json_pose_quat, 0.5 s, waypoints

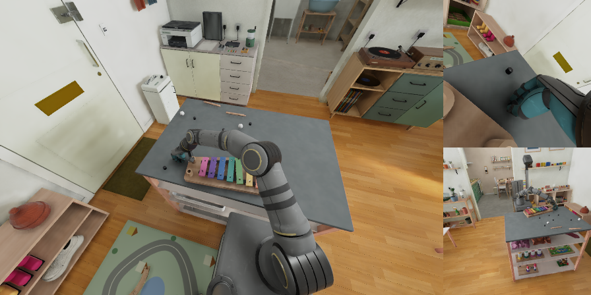R 372 484 15, 0 0 -100, -11 99 0, 8, tips 13 30 104, 18 50 105, 3 51 105. Base. Head 15 52. Camera 30 162 664, 58 17 -79, 26 -97 -1
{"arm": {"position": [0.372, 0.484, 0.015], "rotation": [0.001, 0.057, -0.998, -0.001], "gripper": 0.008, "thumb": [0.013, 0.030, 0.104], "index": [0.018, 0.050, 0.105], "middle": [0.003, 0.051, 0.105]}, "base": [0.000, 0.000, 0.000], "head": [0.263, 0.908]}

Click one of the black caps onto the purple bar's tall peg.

{"arm": {"position": [0.368, 0.466, 0.058], "gripper": 0.000, "thumb": [0.013, 0.036, 0.103], "index": [0.018, 0.046, 0.104], "middle": [0.003, 0.048, 0.104]}, "head": [0.261, 0.908]}
